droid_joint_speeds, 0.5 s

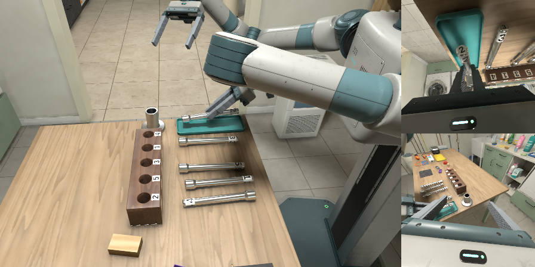R joints 58 38 -18 93 -84 89 -22, 687 -217 245, 27 81 -52, 91 -39 -13, 128. L joints 102 -4 -111 121 -123 99 -42, 537 -66 61, 71 13 -69, -18 98 0, 19. Torso joints 649. Camera 518 747 654, 5 -76 -65, -100 -7 1

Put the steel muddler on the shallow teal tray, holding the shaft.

[0.00, 0.00, 0.00, 0.00, 0.00, 0.00, 0.00, 0.00, -0.10, -0.04, -0.11, -0.03, -0.11, -0.01, 0.06, 1.00, 0.000]
